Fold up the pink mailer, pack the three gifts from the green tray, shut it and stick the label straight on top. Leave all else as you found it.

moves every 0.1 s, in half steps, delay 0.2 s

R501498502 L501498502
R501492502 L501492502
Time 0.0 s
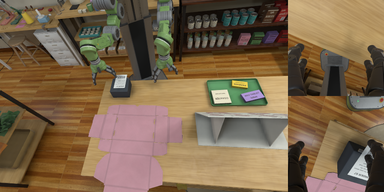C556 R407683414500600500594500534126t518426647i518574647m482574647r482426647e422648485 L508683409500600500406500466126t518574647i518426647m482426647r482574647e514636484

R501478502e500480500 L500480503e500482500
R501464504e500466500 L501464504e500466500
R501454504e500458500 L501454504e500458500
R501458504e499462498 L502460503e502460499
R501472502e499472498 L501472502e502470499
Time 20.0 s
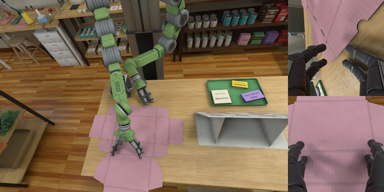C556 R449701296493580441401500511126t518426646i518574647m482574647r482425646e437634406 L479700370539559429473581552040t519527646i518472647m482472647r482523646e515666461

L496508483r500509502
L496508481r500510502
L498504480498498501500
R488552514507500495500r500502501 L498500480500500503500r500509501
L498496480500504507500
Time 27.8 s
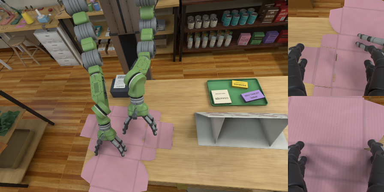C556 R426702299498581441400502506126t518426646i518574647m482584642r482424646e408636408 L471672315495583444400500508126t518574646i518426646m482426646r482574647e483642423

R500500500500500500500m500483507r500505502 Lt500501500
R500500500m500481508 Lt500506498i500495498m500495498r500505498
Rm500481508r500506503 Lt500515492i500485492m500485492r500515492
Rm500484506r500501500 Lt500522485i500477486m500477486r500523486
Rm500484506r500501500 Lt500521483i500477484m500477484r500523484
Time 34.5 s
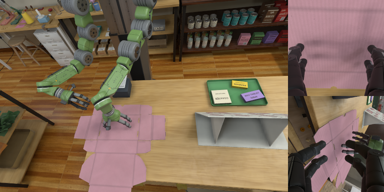C556 R383690367582553479552415487040t518472647i518528647m482528647r482473647e372662446 L433699333500600490400500506126t519574646i518426647m482426647r482574646e464631411

R506544501498490497500 L514474405445500504500
R507536503500494500500 L514482408448500502500
R512526504501496502500 L508508414462500502500
R516514501500496500500 L503538427480500502500
R522506500500496500500 L502546457488500501500
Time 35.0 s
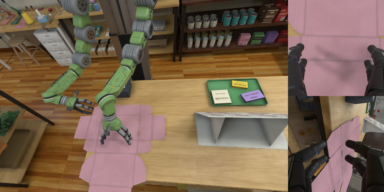C556 R385702367586549486549413492040t518472647i518528647m482528647r482473647e370662442 L436694307498586448400500505126t519574646i518426647m482426647r482574646e466636410

R527502501 L501540487
R530498501498496501500 L502536506498502501500
R529494504 L504532512
R518478502500504503500 L505534514
R510462500502510503500 Lm500503501r500499501
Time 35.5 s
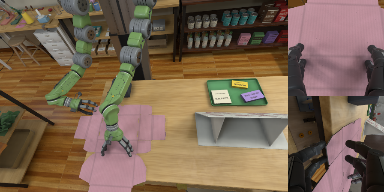C556 R392703367586549489549413495040t518472647i518528647m482528647r482473647e373662442 L435702298497581442400500505126t519574646i518426647m482424646r482575646e464633405

R506454501502512503500 Lm500504501
R506454501501516504500 Lr500499501
R512460506503528508500 Lm500505502
R518466512504542509500 Lr500498500
R523470516504550509500r500502499e548530586 Lm500506503e501506502
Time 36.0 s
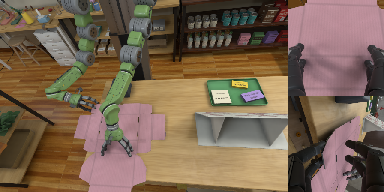C556 R393694367582553479552415488040t518472647i518528647m482528647r482471647e378664450 L435702298496581442400499506126t519574646i518426647m482423645r482575647e464633405

R529474514504552509500 Lm500507503
R541478506506550508500
R551482496506546505500 Lm500508503r500498501
R558486492506542505500 Lm500509503
R559490490506538505500r500502500 Lm500509504
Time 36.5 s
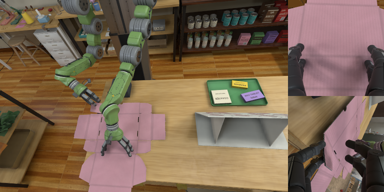C556 R402687369558562447546422458040t518472647i518528647m482528647r482471646e389669472 L435702298496581442400500506126t519574646i518426647m482423645r482575646e464633404

R558490492505536504500 L505534514m500509504r500497502
R553492492502530503500r500503500 Lm500509504
R534494496501518502500 Lm500510504r500496502
R513498498
R502500499
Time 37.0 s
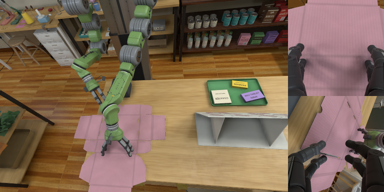C556 R414685367539566436535425444040t518472647i518528647m482528647r482472647e391669479 L436702298497581441400500505126t519574646i518426647m482424646r482575646e464633404

Lm500510503r500495502
Lm500511504
hold
R500502497r500499500
R499504496 Lm500512504r500494502
hold
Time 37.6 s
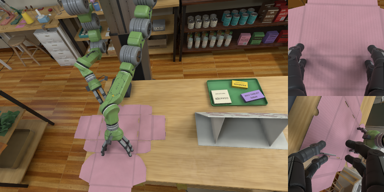C556 R414684367539566436534425443040t518472647i518528647m482528647r482473646e391669479 L436702298497581441400500505126t519574646i518426647m482424646r482575646e464633404

hold
R489482498 Lm500513504r500493502
R476466500500502500500
R473466499503510491500
R477478502508520477500 Lm500514504r500492503
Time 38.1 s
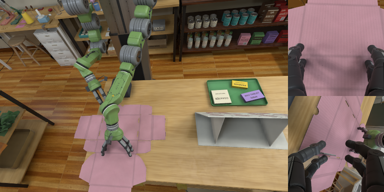C556 R413682366539566436534425443040t518472647i518528647m482528647r482472646e391668478 L436702298497581441400500505126t519574646i518426647m482424646r482576646e464633404

R480490502513534462500
R480500502515546448500 Lm500515505
R481506501518552441500 Lr500491504
R482506503518554441500
R482506503518554441500 Lm500516505r500490504
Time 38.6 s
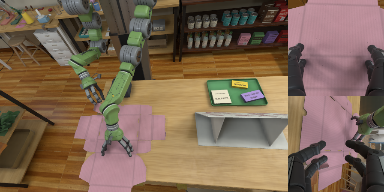C556 R406678367540560431492427432040t518472647i518528647m482528647r482472646e391668482 L436702298497581441400500505126t519574646i518426647m482424646r482576645e464633404

R484506501518552441500
R483506500519552440500 Lm500516506r500490504
R483506500519554440500
R484506501518554441500 Lm500517506r500489504
R484504501518554441500
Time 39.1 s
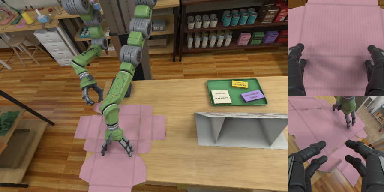C556 R401680367535552422427462443040t518472647i518528647m482528647r482472646e393666489 L436702298497581441400500505126t519574646i518426647m482424646r482575646e464633404

R484504501518552441500
R484504501518552441500 Lm500518505r500489504
R484504501518554441500 Lr500488504
R486504500517550444500
R490502500512532465500 Lm500519506
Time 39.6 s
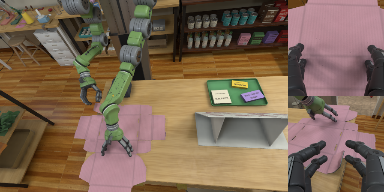C556 R396681367522550416403517484040t518472647i518528647m482528647r482472646e393664495 L436702298497581441400500505126t519574646i518426647m482425646r482575646e464633404

Lr500487504
hold
Lm500520506
R502500499499496506500t500503500i500497500m500497500r500503500
R497498500498474533500t500503499i500496499m500496499r500504499 Lr500486504
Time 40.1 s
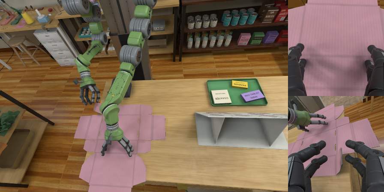C556 R394681367517552416408538505040t518472647i518528647m482528647r482472646e393663495 L436702298497581441400500505126t519574646i518426647m482424646r482575646e464633404

R493494500495448562500t500507498i500489497m500489497r500511497 Lm500521506
R492490499495436577500t500502500i500497500m500498500r500502500
R493490500494434579500t500505500i500493499m500493499r500507499
R494496499489432578500t500498502i500505502m500505502r500495502 Lm500522506
R494500499485430576500t500498501m500504501r500496501 Lr500485505
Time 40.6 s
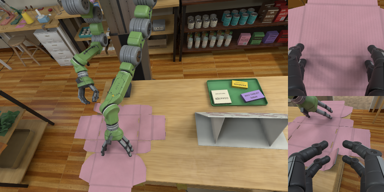C556 R393680368522558422405494469028t518477646i518521645m482521645r482479645e393664489 L436702298497581441400500505126t519574646i518426647m482424646r482575646e464633404

R496502498481428574500i500505501
R499502498480428573500 Lm500522506
R499504498480430573500t500499500 Lm500523506r500484505
R499504498478430574500
R499506498474428572500
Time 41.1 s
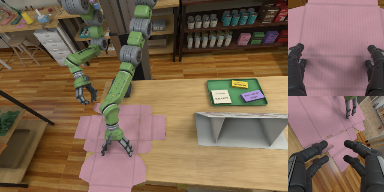C556 R392680368528564428467437430033t518476647i518525647m482525646r482475646e392666482 L436702298497581441400500505126t519574646i518426647m482425646r482575646e464633404

R500510497470428569500 Lm500523506r500483505
R502512499470428569500
R502512499470428569500 Lm500524506r500483506
R502512499469428568500 Lr500482506
R505516497470432562500t500502500i500498500m500498500r500502500
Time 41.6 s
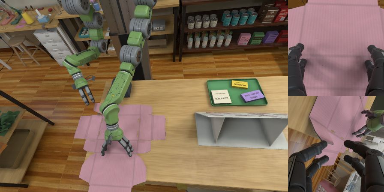C556 R392683368532566432562431462034t518475647i518525647m482525646r482475646e392668480 L436702298497581442400500506126t519574646i518426647m482425646r482575646e464633404

R515532497481456540500t500504499i500495499m500495499r500505499
R526548499494484516500t500502500i500498500m500498500r500502500 Lm500524506
R532556497
R530552498t500502500i500498500m500499500r500501500 Lr500481505
R519532499t500505500i500496500m500496500r500504500
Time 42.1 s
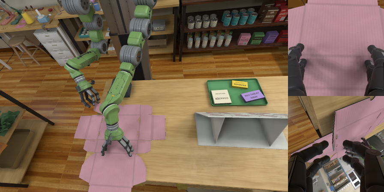C556 R396690368534567434587451495028t518478647i518522646m482522646r482478646e392670481 L436701298497581442400500506126t519574646i518426647m482425646r482575646e464633404

R507514500t500505500i500495500 Lm500525506
Rt500505500i500496500m500496500r500504500
Rt500505500i500496500m500496500r500504500 Lr500481506
Rt500505500i500495500m500496500r500504500
Rt500505500m500496500r500504500
